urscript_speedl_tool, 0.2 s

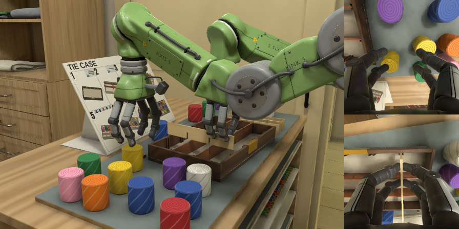R 126 283 809, -1 100 0, -59 -1 -80, 0, tips 18 -6 145, 18 7 146, -18 7 146, -18 -7 146. L -84 261 744, 0 100 0, -60 0 -80, 52, tips 18 34 147, 18 -34 147, -18 -34 147, -18 34 147. Base. Camera 386, 0 27 96, 100 0 0

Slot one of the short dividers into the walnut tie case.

speedl(in_tool([-0.003, 0.001, 0.017, -0.02, -0.10, 0.02]), a=5) # right
rq_move(255) # right
set_thumb([0.000, 0.000, 0.000]) # right
set_index([0.000, 0.000, 0.000]) # right
set_middle([0.000, 0.000, 0.000]) # right
set_ring([0.000, 0.000, 0.000]) # right
speedl(in_tool([0.000, 0.000, 0.000, 0.00, 0.00, 0.00]), a=5) # left
rq_move(150) # left
set_thumb([0.000, 0.000, 0.000]) # left
set_index([0.000, 0.000, 0.000]) # left
set_middle([0.000, 0.000, 0.000]) # left
set_ring([0.000, 0.000, 0.000]) # left
set_base([0.000, 0.000, 0.00])
